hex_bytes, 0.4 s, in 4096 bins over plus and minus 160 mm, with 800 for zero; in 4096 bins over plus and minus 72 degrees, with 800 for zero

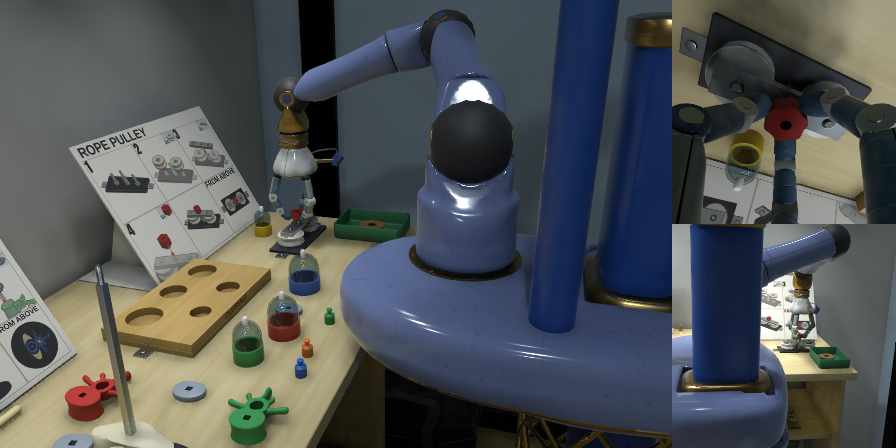R -96 431 1179, 0 100 1, -41 0 -91, 25, tips 0 -19 146, 19 11 146, -18 12 146. Base. Camera 494, -1 36 93, 100 3 0

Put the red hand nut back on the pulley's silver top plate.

81680E8018047FBCF6ECE800800800800800800800800800800800800
